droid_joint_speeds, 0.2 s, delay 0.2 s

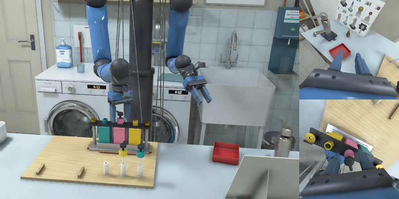R joints -25 18 94 0 -112 168, 495 -21 161, 0 0 -100, 60 -80 0, 56. L joints 8 -27 136 -24 -59 -153, 412 337 232, 69 44 -57, 53 -85 -1, 39. Torso joints 827. Base. Camera 1687 179 698, -93 -6 -35, -8 100 3

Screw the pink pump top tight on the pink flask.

[0.01, -0.06, 0.11, 0.00, -0.06, -0.23, 0.41, 0.00, 0.00, 0.00, 0.00, 0.00, 0.00, 0.58, 0.000, 0.000, 0.000, 0.00]
